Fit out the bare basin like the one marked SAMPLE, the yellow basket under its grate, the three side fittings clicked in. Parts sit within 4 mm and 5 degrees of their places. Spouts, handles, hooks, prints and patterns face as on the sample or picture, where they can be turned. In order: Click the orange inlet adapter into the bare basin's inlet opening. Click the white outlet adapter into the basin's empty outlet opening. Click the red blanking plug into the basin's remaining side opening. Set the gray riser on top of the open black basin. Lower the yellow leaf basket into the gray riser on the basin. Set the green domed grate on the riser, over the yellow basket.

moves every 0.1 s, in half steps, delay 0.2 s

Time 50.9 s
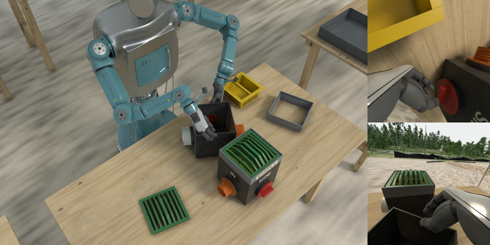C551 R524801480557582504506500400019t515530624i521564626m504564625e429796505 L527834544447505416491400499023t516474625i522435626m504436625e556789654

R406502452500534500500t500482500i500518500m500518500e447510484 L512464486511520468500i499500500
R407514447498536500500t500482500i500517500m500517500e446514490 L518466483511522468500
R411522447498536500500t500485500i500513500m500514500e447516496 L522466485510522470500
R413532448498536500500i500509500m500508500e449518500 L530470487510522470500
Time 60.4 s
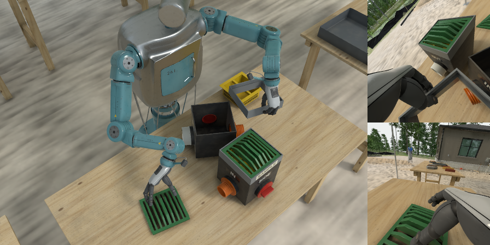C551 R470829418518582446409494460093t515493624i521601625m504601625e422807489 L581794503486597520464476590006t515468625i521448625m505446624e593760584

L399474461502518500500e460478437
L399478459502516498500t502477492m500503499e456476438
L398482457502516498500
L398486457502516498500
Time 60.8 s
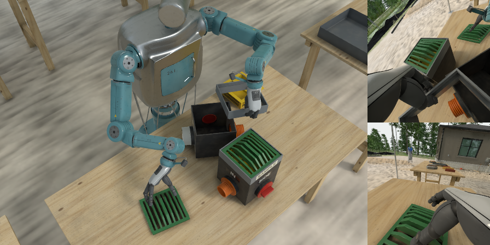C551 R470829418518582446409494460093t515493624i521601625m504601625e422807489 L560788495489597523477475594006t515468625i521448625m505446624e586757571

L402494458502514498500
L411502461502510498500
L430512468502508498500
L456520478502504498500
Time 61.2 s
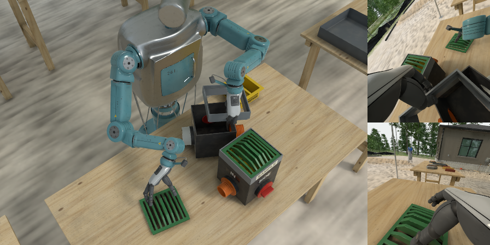C551 R470829418518582446409494460093t515493624i521601625m504601625e422807489 L539786486494597525487475596007t515468625i521448625m504446625e574753558

L478518489502502498500
L493508497
hold
hold
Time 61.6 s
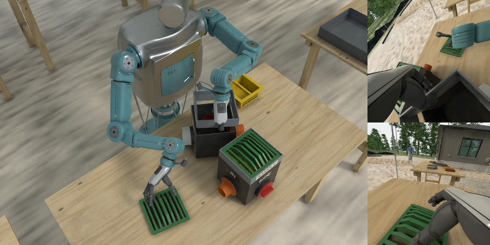C551 R470829418518582446409494460093t515493624i521601625m504601625e422807489 L528789481497597526490474596007t515468625i521448625m504446625e566754552

hold
L500498500502500500500t504477492
Li499507498
hold
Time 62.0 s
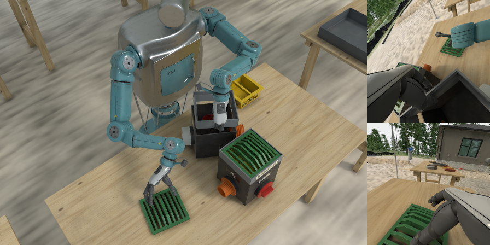C551 R470829418518582446409494460093t515493624i521601625m504601625e422807489 L528789481497597525490474596007t515468625i521448625m504446625e566754552

Lt503478492i499508497
hold
Lt501479492
hold
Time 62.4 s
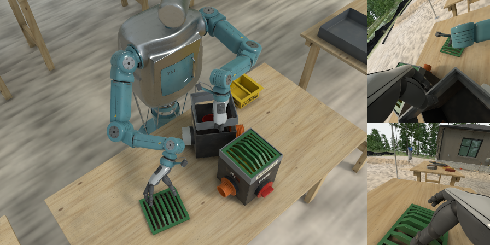C551 R470829418518582446409494460093t515493624i521601625m504601625e422807489 L528789481497597526490474596007t516467625i521446626m504446625e566754552

hold
hold
L500506498501500504500
L499514496497500509500
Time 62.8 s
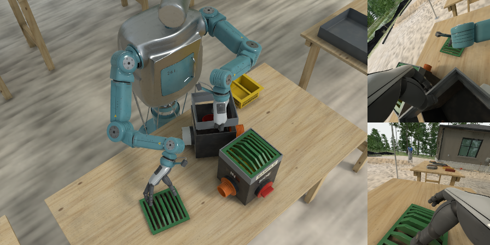C551 R470829418518582446409494460093t515493624i521601625m504601625e422807489 L528789481497597526490474596007t515467625i521446625m504445625e566754552

L499520496498500510500
L499522496498502510500
L500522500
L500520502
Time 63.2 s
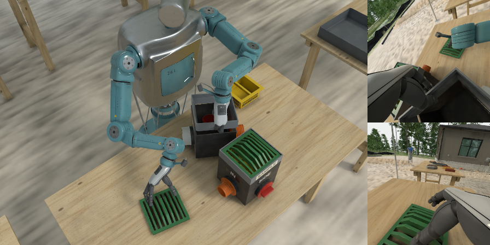C551 R470829418518582446409494460093t515493624i521601625m504601625e422807489 L528792480493597524492476597007t515467625i521446625m504445625e567756553

L503512506
L507506507
L505506505504500499500e503498504
L502508502506500497500e496496499
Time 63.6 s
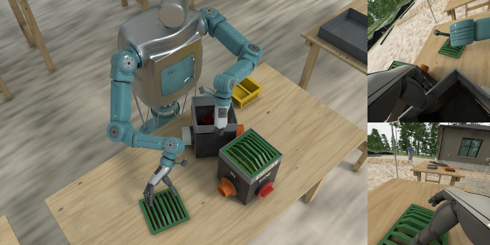C551 R470829418518582446409494460093t515493624i521601625m504601625e422807489 L528796481491597523493476597007t515467625i521446625m504445625e569760554

L498512498508500497500e491494495
L498514498508500497500
L498512498505500495500
L496510499505500495500
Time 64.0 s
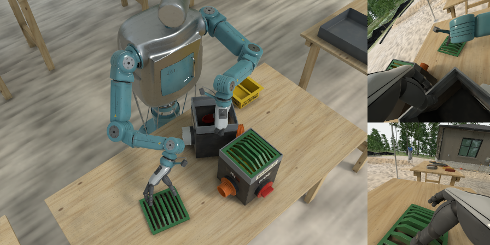C551 R470829418518582446409494460093t515493624i521601625m504601625e422807489 L529797481492597525493475596007t515467625i521446625m504445625e568759554

L498506498
hold
hold
L500502500500500498500t501489497i500505499m500502500
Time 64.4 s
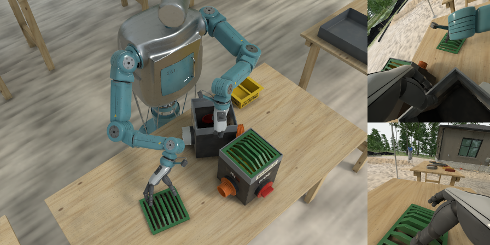C551 R470829418518582446409494460093t515493624i521601625m504601625e422807489 L528800481494596528492471595007t515467625i521446625m504445625e566759552

Lt500499500i500501500m500500501
Lt500501500i500499500m500499500
L500498500502500502500t500501500i500498500m500498500
L500484500t500501499i500497499m500497499
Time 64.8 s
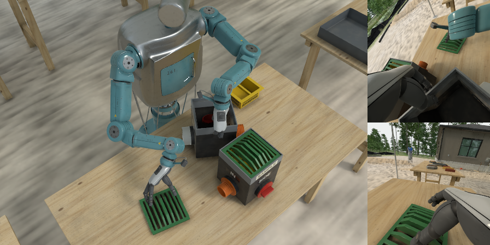C551 R470829418518582446409494460093t515493624i521601625m504601625e422807489 L528800481495596528491472596009t515469625i521446626m504445625e566759552

L500466502t500502500i500497500m500497500
L503448504500504502500t500507499i500490500m500491500
L508438511499508504500t500504499
L530444536499516508500t500501499m500494500
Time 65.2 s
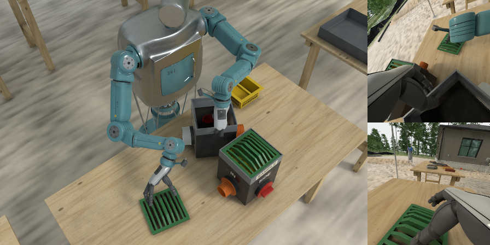C551 R470829418518582446409494460093t515493624i521601625m504601625e422807489 L528795481494596529492471595015t515471625i521442625m504442625e566757552

L549460565502524514500
L560476584502528516500
L558490590502528516500
L555500593502526516500e567526583
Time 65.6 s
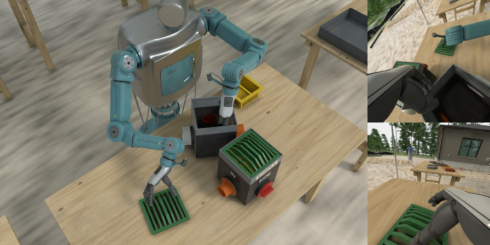C551 R470829418518582446409494460093t515493624i521601625m504601625e422807489 L535785491491595530507471595025t515474624i521434625m504434625e573755557

L553506593503526518500e560528586
L551512595503526518500e552532589
L549520596503526518500
L545524596503526518500
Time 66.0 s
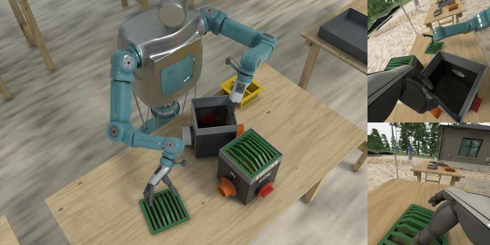C551 R470829418518582446409494460093t515493624i521601625m504601625e422807489 L546785510486594532528473592025t515473624i521434625m504434625e588760574

L543528597503524520500
L543532595503524520500
L541536593501524520500
L539540593501524520500
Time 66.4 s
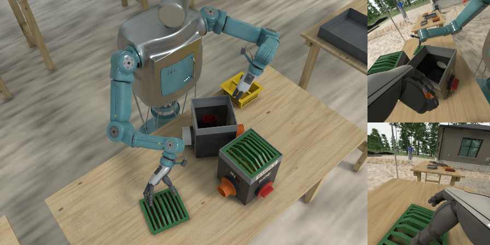C551 R470829418518582446409494460093t515493624i521601625m504601625e422807489 L556790530480591535547477585025t515473624i521434625m504434625e595768593

L538544591503522520500
L538548589503522520500
L536552588503522520500
L535558584501520520500
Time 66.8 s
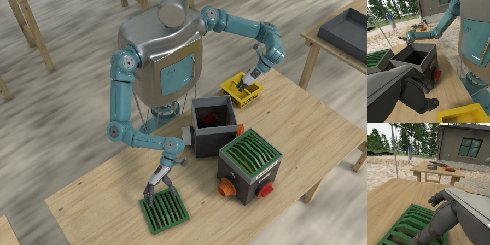C551 R470829418518582446409494460093t515493624i521601625m504601625e422807489 L564798550474588540563485576025t515473624i521434625m504434625e597773613

L532562578501518520500
L529566568501516518500e491504546
L521564555500512514500
L511552535502508510500
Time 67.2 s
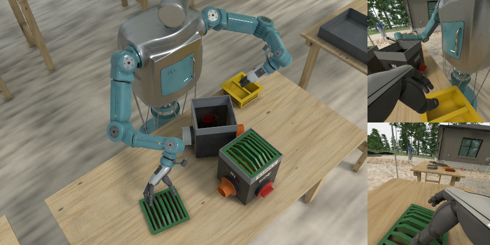C551 R470829418518582446409494460093t515493624i521601625m504601625e422807489 L570810567467583544575495566025t515473624i521434625m504434625e595776628

L505538517501506506500
L501520506
hold
L500500500
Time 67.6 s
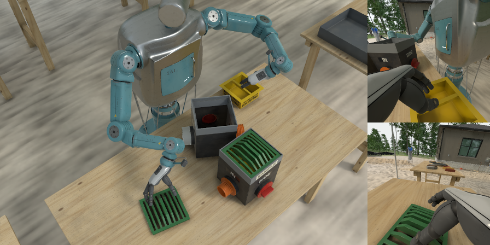C551 R470829418518582446409494460093t515493624i521601625m504601625e422807489 L572820574464581546579500562025t515473624i521434625m504434625e594778632

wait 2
R499518496 L497516505
R500534490 L493534509
R502546486 L490546514
R502548486 L490546514
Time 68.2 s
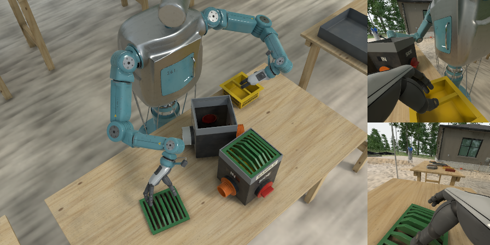C551 R470830417518582446409494460093t515493624i521601625m504601625e423807489 L572822574464581546579500562025t515473624i521434625m504434625e594778632

R502544490 L492542511
R503534491 L493534507
R501518496 L497520505
R500506498
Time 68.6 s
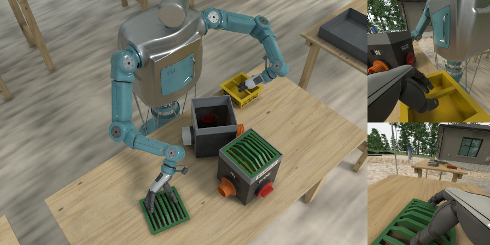C551 R470839415518582446409494460093t515493624i521601625m504601625e424809491 L571830577464581546579500562025t515473624i521434625m504434625e592781634

hold
hold
Rt500505500i500495500m499495500 Lt500496501i500505500m500504501
R500502500
Rt499505500i500496500m500495500 Lt500496500i500506500m500505500
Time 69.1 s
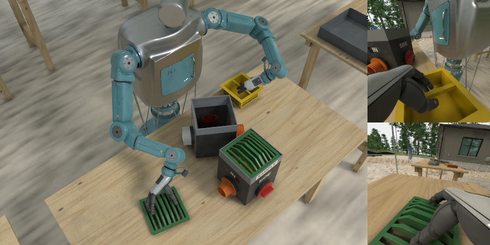C551 R470842414518582446409494460093t516493624i521601625m505601625e425809491 L570833578464581546579500562025t515473624i521434625m504434625e592781634

Rt499506500i500496500m500501500 Lt500494500i500506500m500506500
Rt499506500i500496500 Li500506500m500506500
Rt499504501i500499500m500498500 Lt500495500i500502500m500506500
Rt499511501i500494501m500495500 Lt500499499i500502499m500502499
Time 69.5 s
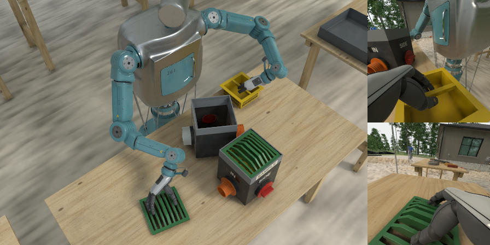C551 R470842414519582446409494460084t516497624i521595626m504598625e425809491 L570833577464581546579500562014t515469624i521440626m504440626e592781634

Rt500519501i500489501m500492500 Lt500491497i500506498m500503498
Rt500522500i499487501m500492500 Lt501484494i499511496m500505497
Rt500521500m500489500 Lt502479493i499513495m500506497
R500492500 Lt502480493m500506497
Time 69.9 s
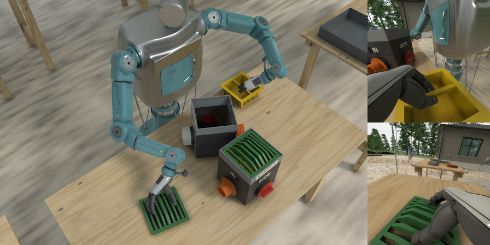C551 R470842414518582446409494460080t516500625i522592626m504598625e425809491 L570833578464581546579500562009t515467624i521443625m504443626e592781634

R500476500m501488500
R500456500500492498500 Lm501507497
R501444504500480498500e462482488
R500440514500470500500e448480488
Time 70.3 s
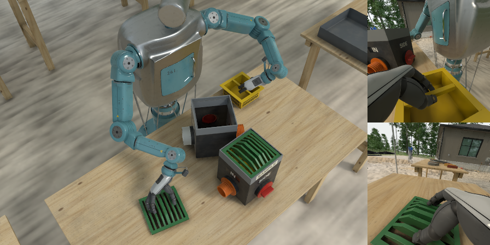C551 R470840414518582446409494460078t515501625i521591626m503598625e425809491 L570833577464581546579500562007t515465624i521444625m504443625e592781634

R504438524500464500500e442480493
R507440529500462500500e443480497
R507440533500462500500e445476496
R508442537500462500500e447474496
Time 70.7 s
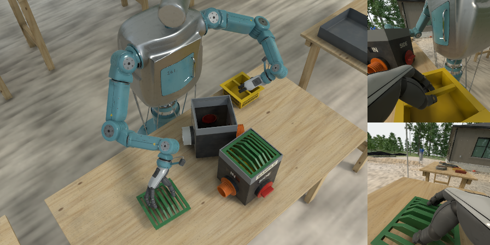C551 R471829417529582450418494443078t515501625i521590626m503598625e415806489 L570833577464581546579500562007t515465624i521444625m505443625e592781634

R508442539500462500500
R508442539500460500500
R508442541500460500500
R511442543500462500500
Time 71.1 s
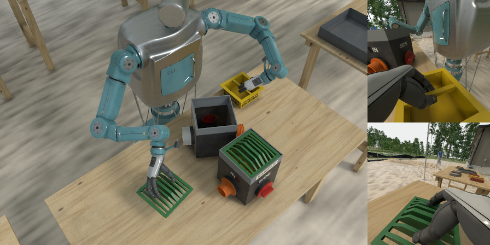C551 R473817425541582460437494423078t515501625i521590626m503598625e404800488 L570833577464581546579500562007t515465624i521444625m505443625e592781634

R513442543500462500500
R511442543502462500500e460456492
R511442543502462500500e460452492
R511442545500462500500
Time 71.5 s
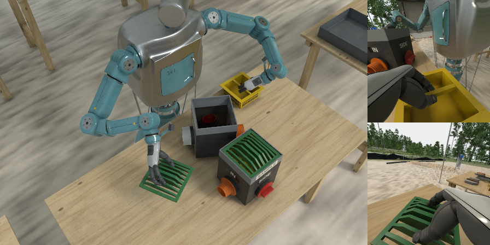C551 R476805434551582473461494408078t515501625i521590626m503598625e395793488 L570833577464581546579500562007t515465624i521444625m505443625e592781634

R513442545500460500500
R513442545500460498500 L500490500
R513440543500462498500 L500474500
R513442545500462500500 L497448496500494500500
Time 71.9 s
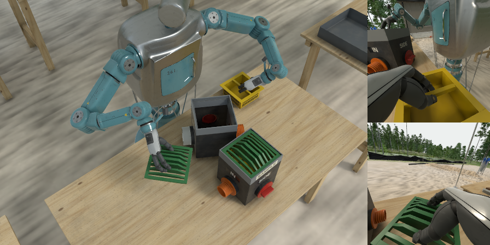C551 R478794443555582487485494401078t515501625i521590626m503598625e388784486 L570833577464581546579500562007t515465624i521444625m505443625e592781634

R513442545500462500500 L492424487504484499500
R513442545500462500500t502520500 L484406476504476499500
R513442545500462500500 L477400467504472499500
R513442545500462500500 L474398460502472500500e509464505
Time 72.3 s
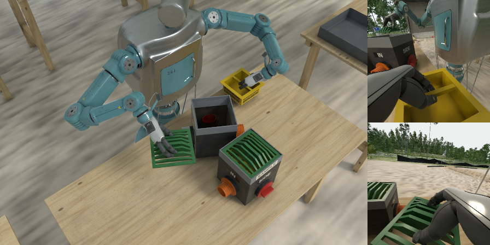C551 R481782453557582503513494401078t515501625i521590626m503598625e385776485 L569826577463581545577500564007t515465624i521444625m505443626e593778636

R515442544502460500500 L471400454502472500500
R515442544502460500500 L468404450500472500500
R515444544500462500500 L465408445498472500500
R515442544500462498500 L463412441496470501500t503481493
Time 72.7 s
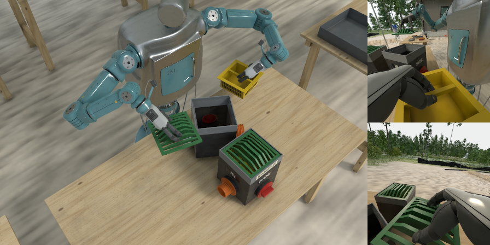C551 R484769464553582521543495410078t516501625i521590626m503598625e387771482 L563803568454580538561497579007t515465624i521444625m505443626e595771637

R515442544502462498500 L460416435494470501500
R515442544502462500500 L459422431494470503500
R517442542500462500500 L456428426494470503500
R517444542500462500500 L456436422494472503500
